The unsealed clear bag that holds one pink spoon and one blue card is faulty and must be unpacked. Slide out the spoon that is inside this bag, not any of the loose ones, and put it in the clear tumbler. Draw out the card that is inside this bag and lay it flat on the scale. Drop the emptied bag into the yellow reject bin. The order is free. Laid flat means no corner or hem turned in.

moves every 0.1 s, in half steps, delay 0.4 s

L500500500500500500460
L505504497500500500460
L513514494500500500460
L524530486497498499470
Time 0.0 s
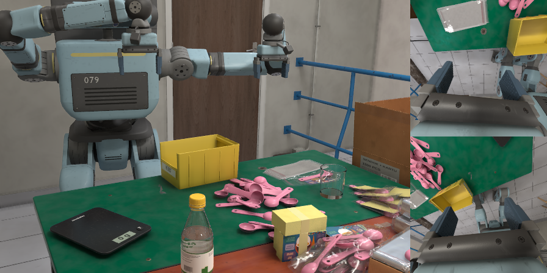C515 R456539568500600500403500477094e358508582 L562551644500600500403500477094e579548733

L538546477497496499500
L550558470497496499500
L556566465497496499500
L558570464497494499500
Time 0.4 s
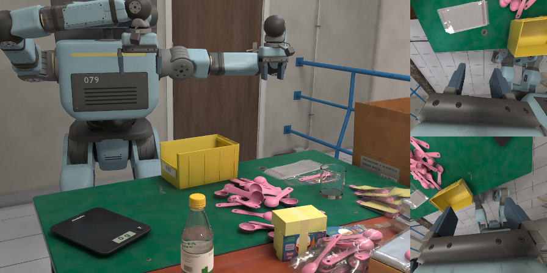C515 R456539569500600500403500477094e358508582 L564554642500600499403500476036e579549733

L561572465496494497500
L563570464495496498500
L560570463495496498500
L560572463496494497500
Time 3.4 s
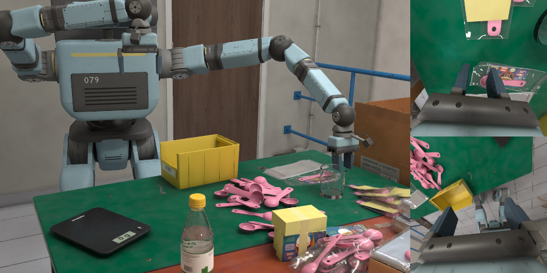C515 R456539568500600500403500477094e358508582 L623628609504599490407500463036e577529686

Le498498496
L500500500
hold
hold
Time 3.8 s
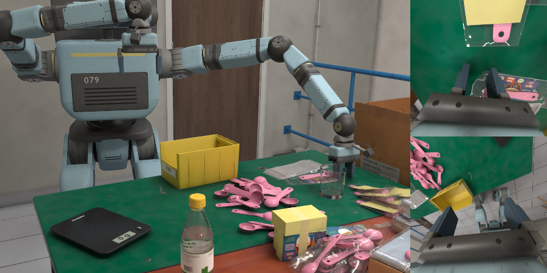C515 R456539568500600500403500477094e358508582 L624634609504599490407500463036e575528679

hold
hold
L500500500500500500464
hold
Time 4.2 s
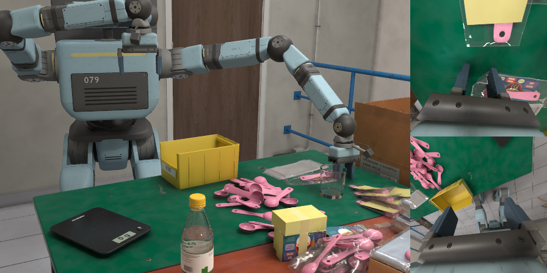C515 R456539568500600500403500477094e358508582 L624634609504599490407500463036e575528679

hold
hold
hold
hold
hold
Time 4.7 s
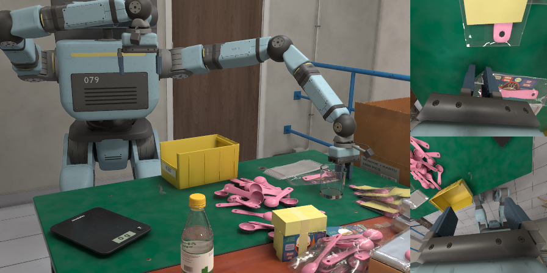C515 R456539569500600500403500477094e358508582 L624634609504599490407500463001e575528679

hold
L498484501
L494464501
L484438499
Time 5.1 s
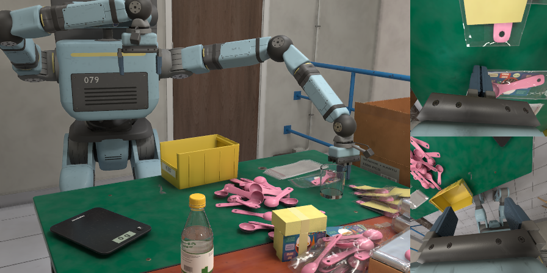C515 R456539569500600500403500477094e358508582 L624634609504599490407500463001e575528679

L478420500
L468416498e490438530
L458418497e485434523
L451422496
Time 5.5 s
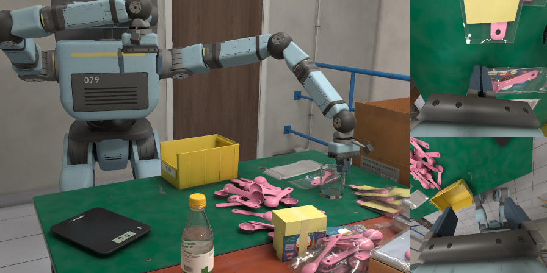C515 R456539568500600500403500477094e358508582 L622626609504599490407500463001e575523682

L445426497
L439432499
L436434497
L434434493e472442512
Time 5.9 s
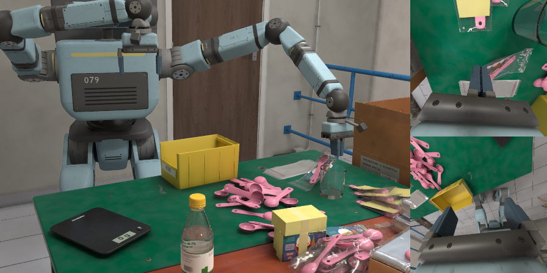C515 R456539568500600500403500477094e358508582 L613608609504599490407500463001e572509689

L436436492
L448430490
L467426492
L500434496e486474512
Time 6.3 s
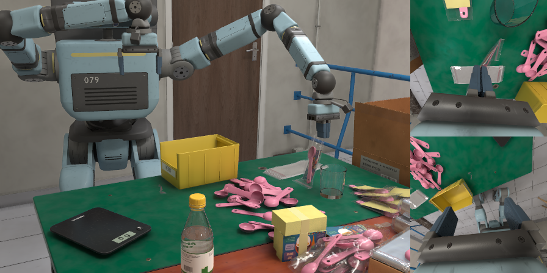C515 R456539569500600500403500477094e358508582 L599593608504599490407500463001e567496693

L534450501
L565476505
L583500510
L587522512e522538491
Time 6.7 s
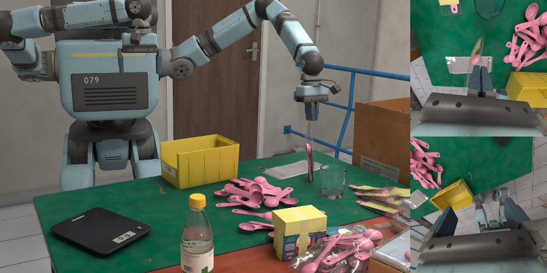C515 R456539569500600500403500477094e358508582 L592577607504599490407500463001e562488697

L583536514e520538486
L577544515
L573550517
L567552522
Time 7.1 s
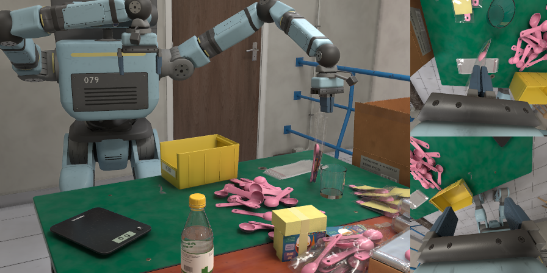C515 R456539569500600500403500477094e358508582 L609576608503599490407499463001e566494697

L559542524
L542504521
L528464515
L515434512e492476511
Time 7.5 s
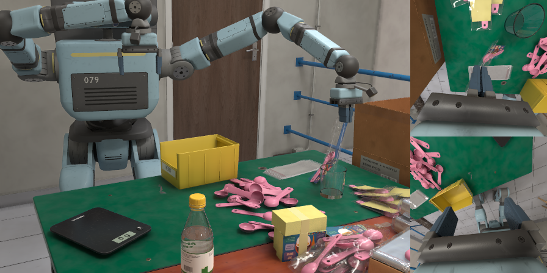C515 R456539569500600500403500477094e358508582 L625587612503599490407499463001e571504695

L510424511
L506438508
L504462504
L503484501
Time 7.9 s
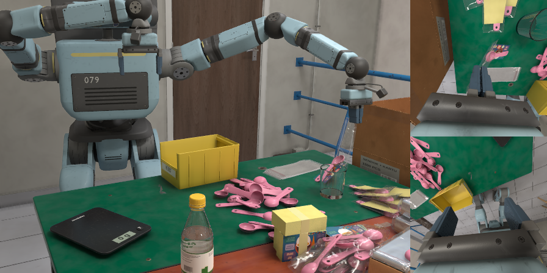C515 R456539569500600500403500477094e358508582 L632581616504599490407499463001e572505697

hold
hold
hold
hold
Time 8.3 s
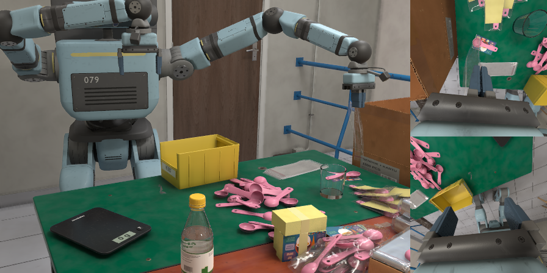C515 R456539569500600500403500477094e358508582 L633572618504599490407500463001e571502699

hold
L487498502
L471494501
L449488501500498500500
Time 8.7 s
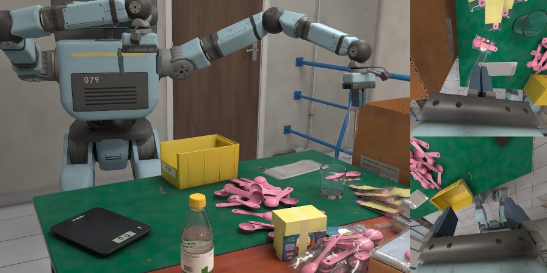C515 R456539569500600500403500477094e358508582 L633572617504599490407500463001e571502698

L428484500e482460527
L413480501500496500500e477452530
L403478502500496500500e473452531
L401480503500496500500e471454528
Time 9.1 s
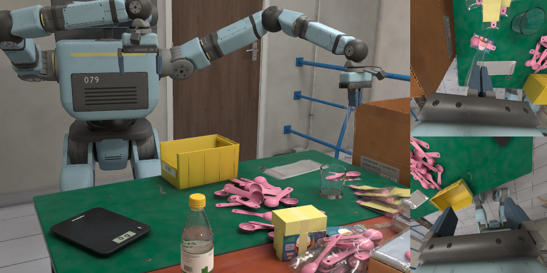C515 R456539568500600500403500477094e358508582 L627571618504599490408500462001e570499702

L403480502501496502500e471456523
L402480500501496502500e469456518
L400480501501496502500e467456514
L400478501500496500500e470460515
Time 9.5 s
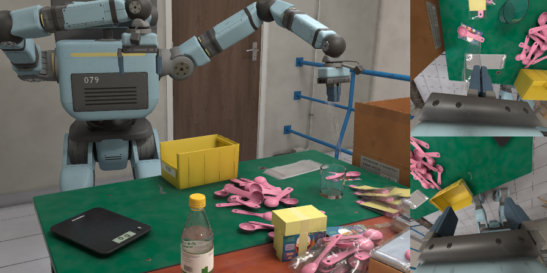C515 R456539569500600500403500477094e358508582 L606566618505599490409501459001e564488709

L400478501500496500500e485480523
L400480501501496502500e489490523
L403482502499496503500e496498522
L402480500498496501500e489490514
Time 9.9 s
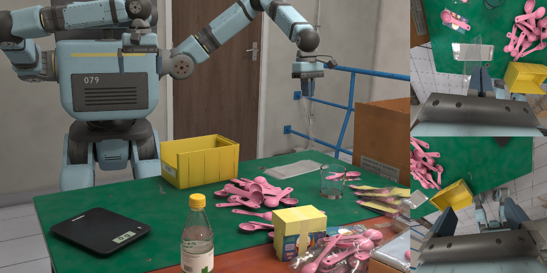C515 R456539568500600500403500477094e358508582 L584562618505599490410501457001e557479713

L402480500500496500500e493490508
L402478500500496500500e496494504
L402480500501496502500e500500500
L402480500501496502500e497498495
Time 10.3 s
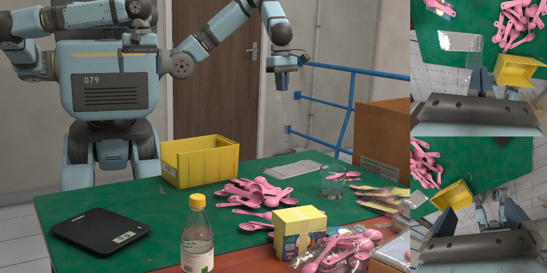C515 R456539569500600500403500477094e358508582 L562557619505599490411500454001e555476717

L402482500501496502500e501500488
L403484495e503502479
L408488490500498500500e508506467
L412494481e499498453
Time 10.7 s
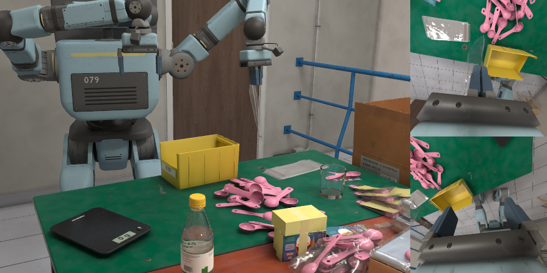C515 R456539569500600500403500477094e358508582 L541553619506599490413500451001e553475717

L419500476499498503500e501500444
L421504472e506512436
L430504472e508516436
L448504477e503512449
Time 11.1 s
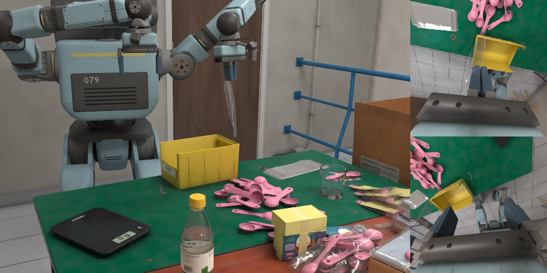C515 R456539569500600500403500477094e358508582 L520550617507599490414501449001e553475710

L468502485e502508468
L486500494e501506484
L496500497e502502495
hold
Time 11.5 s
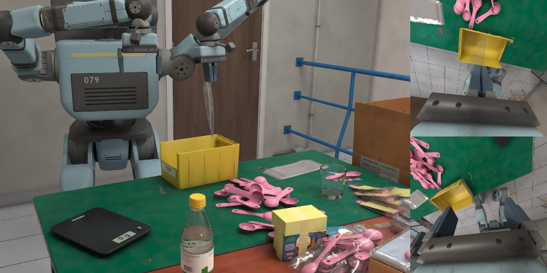C515 R456539568500600500403500477094e358508582 L505551612506599490414500449001e554476697

hold
hold
hold
hold
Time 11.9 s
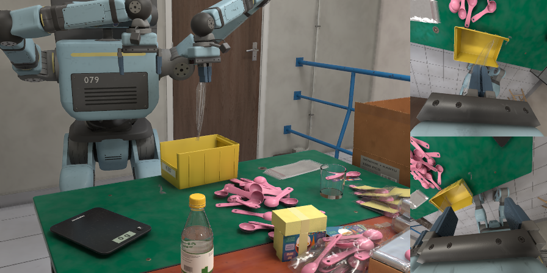C515 R456539569500600500403500477094e358507582 L503551611506599490414500449001e554477695

L497512504
L495528507
L495548512
L494562514
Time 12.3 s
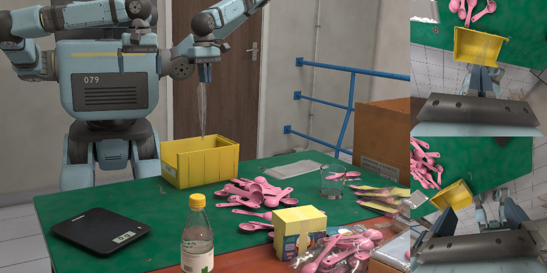C515 R456539569500600500403500477094e358508582 L503551611506599490414500449001e554477695

L495570512e510520475
L496570506e524540468
L498572501e522540464
L501572497e508526462
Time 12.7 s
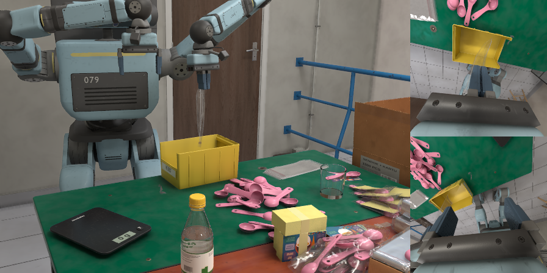C515 R456539569500600500403500477094e358508582 L502560613506599490414500449001e555478693

L502570499e502518463
L500570500e501520462
L500570500e514542462
L501568497e518550464
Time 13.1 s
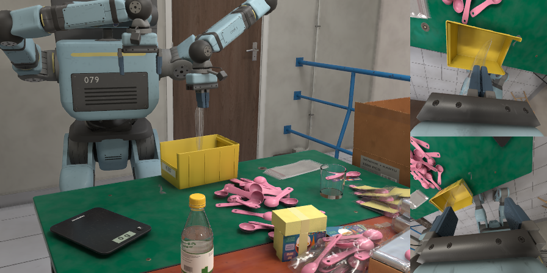C515 R456539569500600500403500477094e358508582 L502576614506599490414500449001e558485685

L502554499e508534471
L500536500
L498516501
L500504500
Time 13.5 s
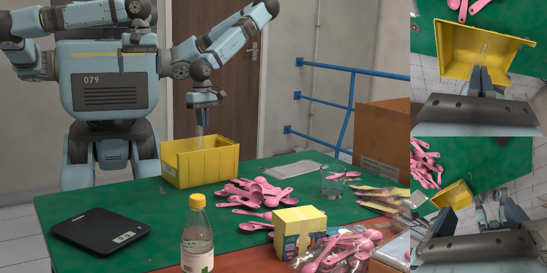C515 R456539568500600500403500477094e358508582 L502592613506599490414500449001e560493677

hold
hold
L500500500
L500500500500500500540
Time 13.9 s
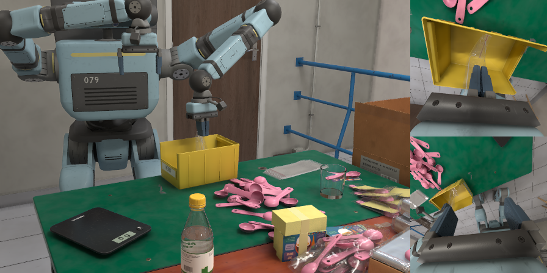C515 R456539569500600500403500477094e358508582 L502597613506599490414500449001e561495674

L500500500500500500540
L500500500500500500540
L500500500500500500540
L500500500500500500520
hold
L503500501
L513496503
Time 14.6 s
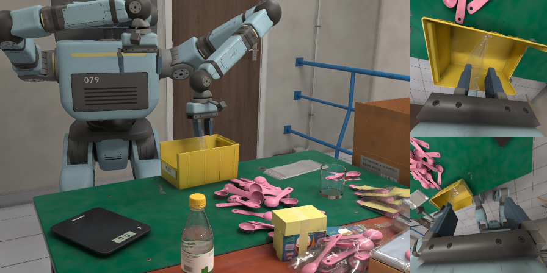C515 R456539569500600500403500477094e358508582 L502597613506599490414500449042e561495674

L529490508
L556482514
L579478519500496500500
L592480523500486500500
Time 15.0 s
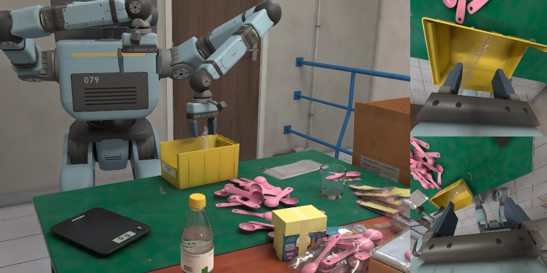C515 R456539568500600500403500477094e358508582 L502597613506599490414500449060e561495675

L597488528501476502500
L600498530502466504500e537558600
L603504531504460503500e533568593
L603506531504456503500
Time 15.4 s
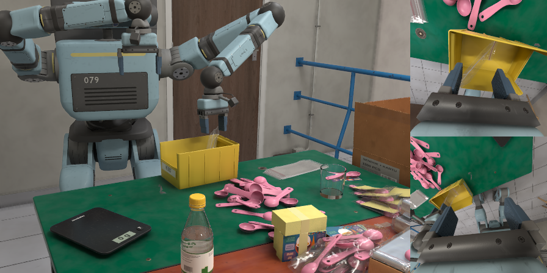C515 R456539569500600500403500477094e358508582 L516593617506599490415499447060e569500693

L600508530503456501500
L589510527501462502500
L580512525501466502500
L573516521503470501500e505572546
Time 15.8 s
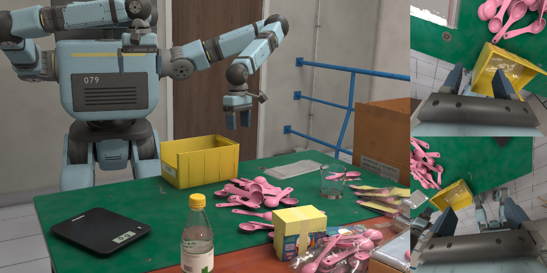C515 R456539569500600500403500477094e358507582 L538592623505600493432498427060e577515715

L569518517503472501500e498522528
L564516517503474501500
L568516520503472501500
L583520523501468502500
